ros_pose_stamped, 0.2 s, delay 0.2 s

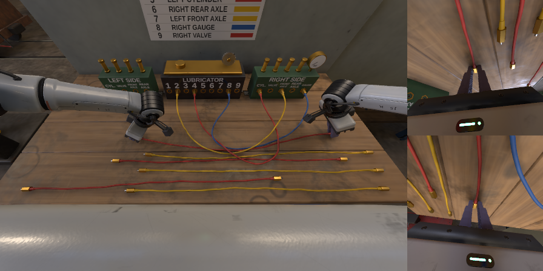R 478 -539 17, 2 -57 -82, 100 4 0, 15. L 460 285 18, 14 56 -82, -97 25 0, 15. Base. Head 0 57. Camera 140 0 518, 54 0 -84, 0 -100 0
right_pose: {position: {x: 0.4777, y: -0.5390, z: 0.0174}, orientation: {x: 0.661, y: 0.689, z: -0.207, w: 0.215}}
right_gripper: {position: 0.0145}
left_pose: {position: {x: 0.4601, y: 0.2855, z: 0.0177}, orientation: {x: -0.585, y: 0.753, z: 0.185, w: 0.238}}
left_gripper: {position: 0.0145}
base: {forward: 0.0000, left: 0.0000, turn_left: 0.000}
head: {pan: 0.002, tilt: 1.000}

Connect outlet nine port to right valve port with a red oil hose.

right_pose: {position: {x: 0.4776, y: -0.5351, z: 0.0443}, orientation: {x: 0.661, y: 0.689, z: -0.207, w: 0.215}}
right_gripper: {position: 0.0000}
left_pose: {position: {x: 0.4611, y: 0.2804, z: 0.0447}, orientation: {x: -0.585, y: 0.754, z: 0.184, w: 0.238}}
left_gripper: {position: 0.0004}
base: {forward: -0.0001, left: 0.0000, turn_left: 0.000}
head: {pan: 0.001, tilt: 0.999}
